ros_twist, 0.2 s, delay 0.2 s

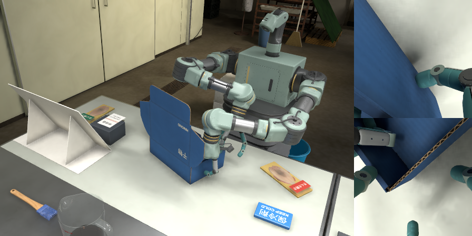R 456 38 69, 46 2 -89, -89 -3 -46, 105, tips 0 -59 148, 53 30 147, -53 30 147. L 593 21 18, 13 -3 -99, 21 98 0, 9, tips 0 12 130, 7 -10 127, -9 -10 128. Base. Camera 1427 499 803, -70 -52 -49, -61 79 4

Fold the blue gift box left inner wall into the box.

right_twist: {linear: {x: -0.062, y: -0.071, z: 0.094}, angular: {x: 0.00, y: -0.02, z: 0.05}}
right_gripper: {position: 0.135}
right_thumb: {thumb_x: 0.000, thumb_y: 0.006, thumb_z: -0.001}
right_index: {index_x: 0.000, index_y: 0.000, index_z: 0.000}
right_middle: {middle_x: 0.000, middle_y: 0.000, middle_z: 0.000}
left_twist: {linear: {x: -0.003, y: 0.001, z: 0.003}, angular: {x: 0.00, y: 0.00, z: 0.00}}
left_gripper: {position: 0.000}
left_thumb: {thumb_x: 0.000, thumb_y: -0.006, thumb_z: -0.002}
left_index: {index_x: 0.000, index_y: 0.000, index_z: 0.000}
left_middle: {middle_x: 0.000, middle_y: 0.000, middle_z: 0.000}
cmd_vel: {linear: {x: 0.000, y: 0.000}, angular: {z: 0.00}}
